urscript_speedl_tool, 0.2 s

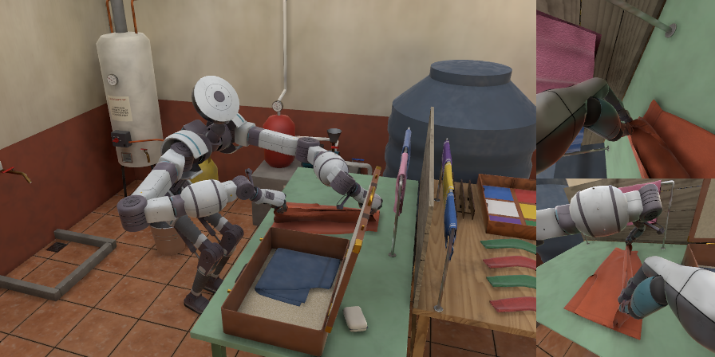R 22 1001 1752, 15 80 58, 97 -1 -24, 0, tips 21 47 154, 31 61 155, 4 62 155. L 445 1026 1745, 21 78 59, -95 0 32, 0, tips 21 -45 154, 30 -63 155, 5 -58 153. Base. Camera 1114, -1 44 90, 100 2 0

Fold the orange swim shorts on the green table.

speedl(in_tool([0.011, -0.004, -0.030, -0.06, 0.39, 0.09]), a=5) # right
rq_move(255) # right
set_thumb([0.000, 0.000, 0.000]) # right
set_index([0.000, 0.000, 0.000]) # right
set_middle([0.000, 0.000, 0.000]) # right
speedl(in_tool([0.012, -0.009, -0.023, 0.09, -0.36, 0.06]), a=5) # left
rq_move(255) # left
set_thumb([0.000, 0.000, 0.000]) # left
set_index([0.000, 0.000, 0.000]) # left
set_middle([0.000, 0.000, 0.000]) # left
set_base([0.000, 0.000, 0.00])
